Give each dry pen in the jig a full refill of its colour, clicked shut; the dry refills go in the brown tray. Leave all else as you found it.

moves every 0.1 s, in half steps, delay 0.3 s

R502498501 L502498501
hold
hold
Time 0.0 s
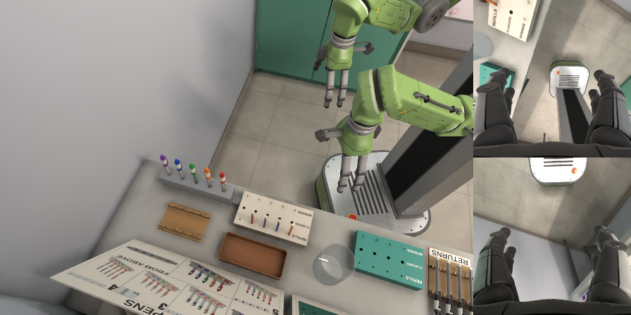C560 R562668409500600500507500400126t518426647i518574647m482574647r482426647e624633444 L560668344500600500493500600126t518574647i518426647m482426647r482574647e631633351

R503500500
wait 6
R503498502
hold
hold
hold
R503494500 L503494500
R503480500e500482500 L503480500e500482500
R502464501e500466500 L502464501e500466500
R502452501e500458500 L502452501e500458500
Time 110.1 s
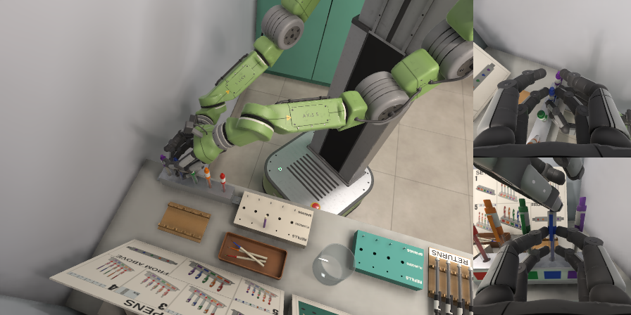C560 R456689350468501405405500532007t518489646i518512646m482511647r482489646e529645444 L454670349416555499497498600020t518519647i518483647m482489649r482512649e581640370

Li500501500m500491500r500506500
L502500501m500490500r500509500
Lm500490499r500511500
Lt500499500m500494500r500506500
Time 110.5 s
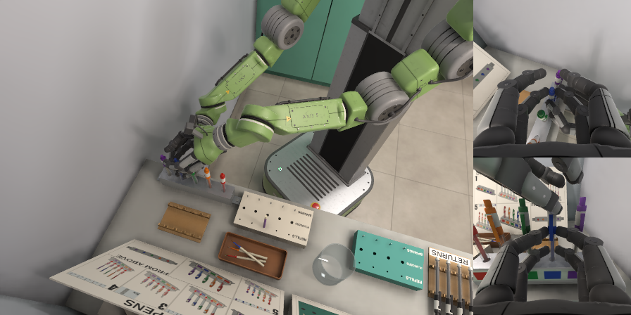C560 R456689350468501405405500532007t518489646i518512646m482511647r482489646e529645444 L454671349416555499497498600020t518519647i518483647m482489649r482512649e581641370

Li500499500m500500499r500500499
Lm500503499r500497498
hold
Li500499500r500498499
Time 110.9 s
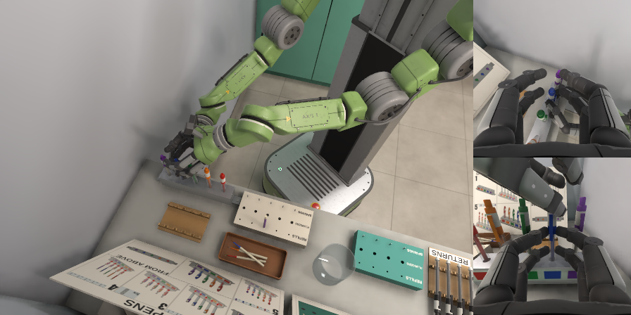C560 R456689350468501405405500532007t518489646i518512646m482511647r482489646e529645444 L454671349416555499497498600019t519519647i518484647m482479648r482521649e581641370

hold
hold
L503486500
L503472500
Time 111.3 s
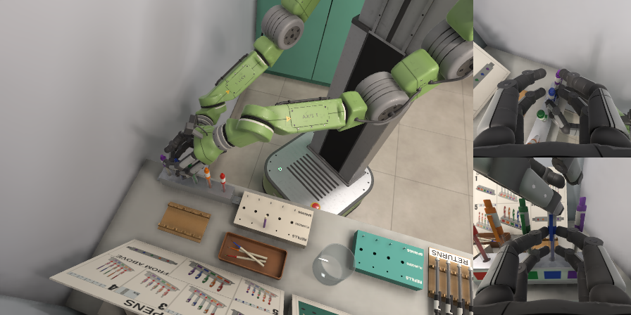C560 R456689350468501405405500532007t518489646i518512646m482511647r482489646e529645444 L454671349416555499497498600020t519518647i518483647m482482647r482518647e581641370

L501470488
L501476478
L501490478
L502508487
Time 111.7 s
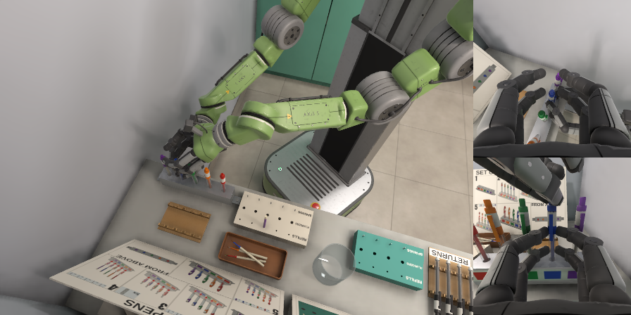C560 R456689350468501405405500532007t518489646i518512646m482511647r482489646e529645444 L454668348416555499497498600020t519518647i518482647m482482647r482518647e581640370

L502516494
L501518498
L503522500
L503526500498500499500
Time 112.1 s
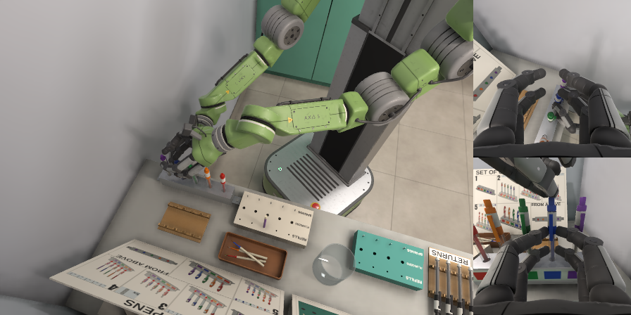C560 R456689350468501405405500532007t518489646i518512646m482511647r482489646e529645444 L454666344416555499497498600020t519518647i518482647m482482647r482518647e580639369

Lr500501501
Lr500502502
hold
Lr500502503
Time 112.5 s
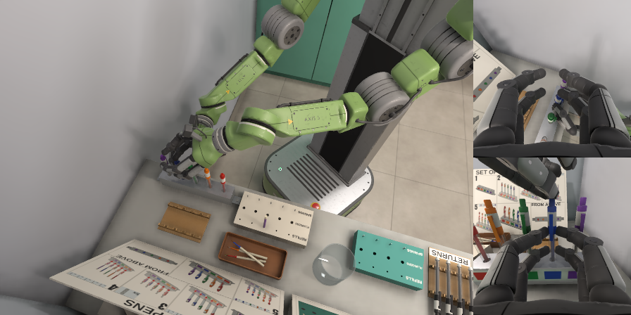C560 R456689350468501405405500532007t518489646i518512646m482511647r482489646e529645444 L454667344415553499497498600020t519518647i518482647m482482647r482517646e580640369

Rt500514493i500481491m500484493r500515493 L504522501r500502503
Rt500505498i500493498m500495498r500505498 L504512501
Rt500499500i500501500m500501500r500499500 L503502502
Rt500499500i500501500m500501500r500499500 L491488508
Rt500498500i500501500m500501500r500498500 L480476517497500500500r500501501
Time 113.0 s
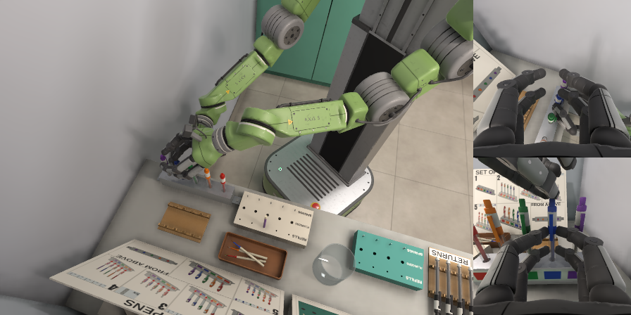C560 R456689350468501405405500532007t518489646i518512646m482511647r482489646e529645444 L454667344415553499497497600020t519518647i518482647m482482647r482518647e580640369

R503498502t500498500i500502500m500502500r500498500 L464478531496500502500r500500499
R504498508t500497500i500503500m500504500r500497500 L457490540496500502500r500499498
R509496522m500503500 L467494530
R509496534t500498500i500501500m500503500r500498500 L486496515
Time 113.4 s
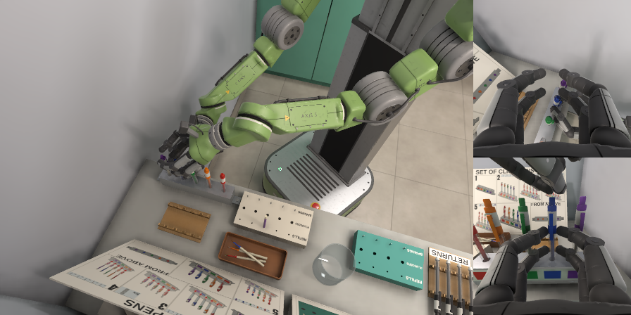C560 R456689350468501405405500532012t518487647i518514647m482513647r482487647e529645444 L451664346416554499497498600020t519518647i518482647m482482647r482519649e578639369

R497498540r500498500 L499498504
R478498539
R460498523
R450500503498500499500t501499500i500501500
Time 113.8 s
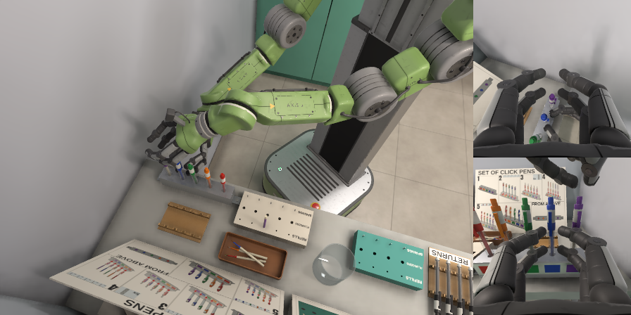C560 R457689354468501405405500532017t518484647i518517647m482517647r482484647e532646447 L444663352416554498497500600020t519518647i518482647m482482647r482518647e573637370

R462500481 L500500500
R480498467
R492498471
R498498483
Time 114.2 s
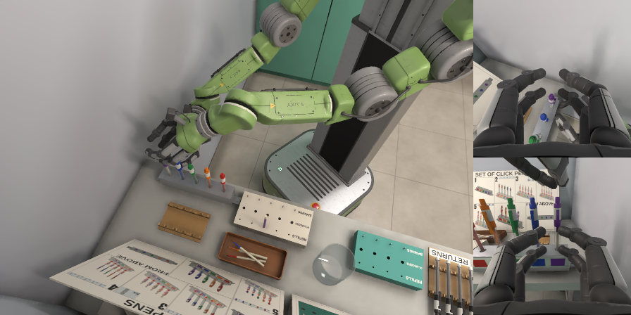C560 R449689359468500405405500532018t518483647i518517647m482518647r482483647e526645446 L445663352416554498497500600020t519518647i518482647m482482647r482518647e573637370

R502498491
hold
hold
hold
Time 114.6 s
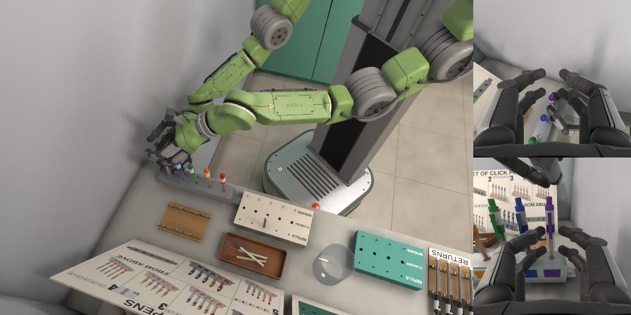C560 R446690354468500405405501532019t519482647i518518647m482518647r482482647e521644442 L444663352416554498497500600020t519518647i518482647m482482647r482518647e573637370

R503498502t500505500i500495500m500494500r500505500 L503504500
L504512501
Rt500505500i500495500m500494500r500505500 L504518501
Rt500505500i500495500m500494499r500506500 L504522501
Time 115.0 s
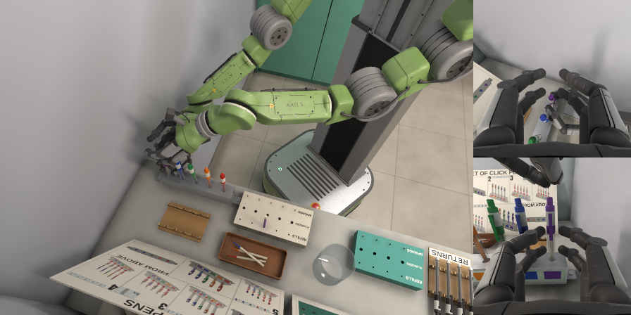C560 R445689353468500405405501532019t519482647i518518647m482518647r482482647e521644442 L444663352416554498497500600020t519518647i518482647m482482647r482518647e573637370

Rt499500500i500499500m500498499r500506500 L502522501
Rt500506497i500491496m500490496r500509496 L502522501
Rt500512494i500482491m500482491r500516491 L503518500
Rt500517492i500476488m500475487r500523487 L503512500
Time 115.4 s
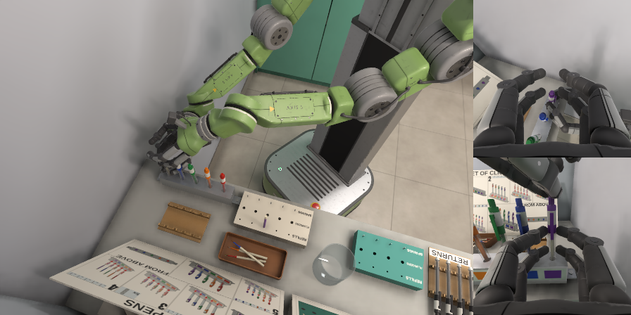C560 R446689354468500405405501532011t519487647i518514647m482513648r482487647e521644442 L445667352416554498497500600020t519518647i518482647m482482647r482518647e573638370

Ri500478489m500476488
Rt500515493r500522489
hold
Ri500479490
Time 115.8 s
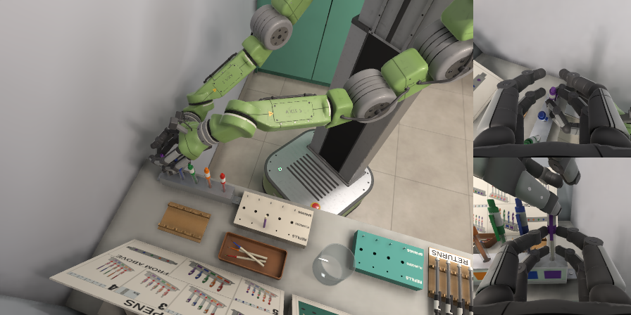C560 R446689353468500405405501532007t519488646i518512646m482511646r482489646e521644442 L445671352416554498497500600020t519518647i518482647m482482647r482518647e573638370

hold
L503500500
R504498501
R506498502
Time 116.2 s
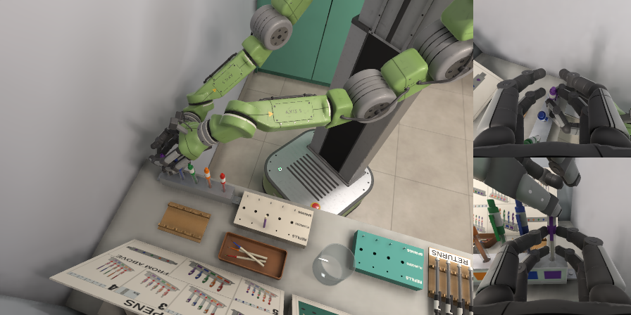C560 R446689353468500405405501532007t519489646i518512646m482511646r482489646e521644442 L445672352416554498497500600020t519518647i518482647m482482647r482518647e573638370

Lr500499500
hold
Lr500498499
hold
Lr500497499
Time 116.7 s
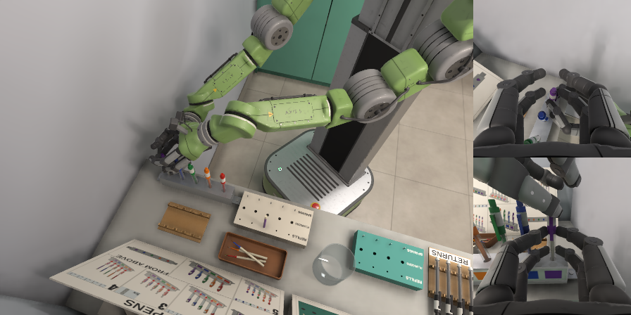C560 R446689353468500405405501532007t519488646i518512646m482511646r482489646e521644442 L445672352416554498497500600020t519518647i518482647m482482647r482519647e573638370

L503498502
L504498505r500498500
Lr500499500
Lr500501501
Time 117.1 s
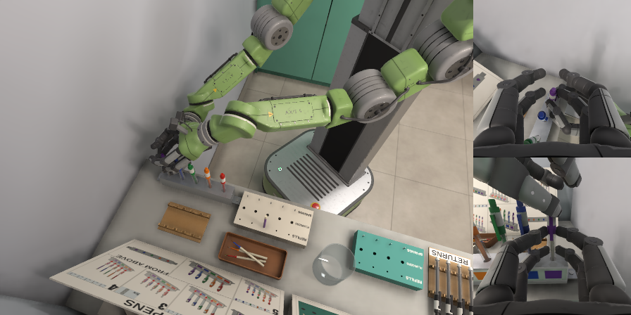C560 R446689353468500405405500532007t519488646i518512646m482511646r482489646e521644442 L445672352416554498497500600020t519518647i518482647m482482647r482517646e573638370

Lr500503501
Lr500502501
Lr500501500
L503498502m500510500r500490500
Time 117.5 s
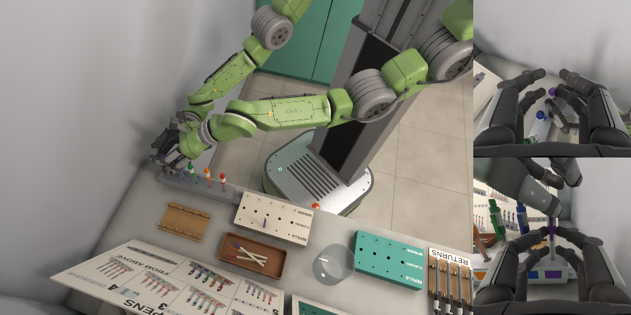C560 R446689353468500405405500532007t519488646i518512646m482511646r482489646e521644442 L445672353416554498497500600020t519518647i518482647m482482647r482517647e573638370

hold
hold
Lm500508498r500488497
Lm500512496r500486496
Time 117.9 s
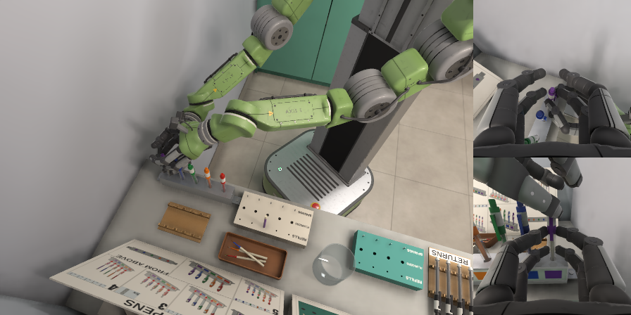C560 R446689353468500405405500532007t519488646i518512646m482511646r482489646e521644442 L445672353416554498497500600020t519518647i518482647m482486647r482515648e573638370

Lm500516494
Lm500517493
Lm500518492
Lm500518492
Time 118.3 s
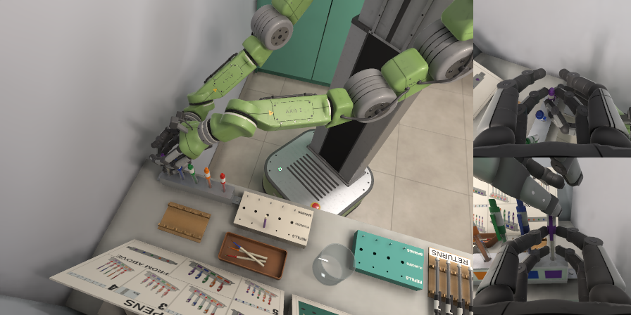C560 R446689353468500405405500532007t519488646i518512646m482511647r482489646e521644442 L445672353416554498497500600020t519518647i518482647m482488648r482512649e573638370

hold
Lm500518491
hold
hold
L502498501
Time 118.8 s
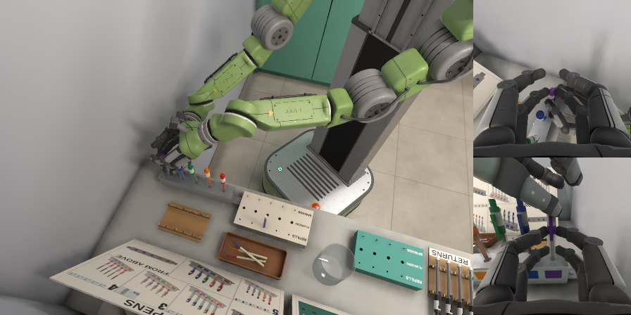C560 R446689353468500405405500532007t519488646i518512646m482511647r482489646e521644442 L445672353416554498497500600020t519518647i518482647m482489648r482512649e573638370

L502494501
L503490502
L503484502
L502474501
L502464501
L503468502
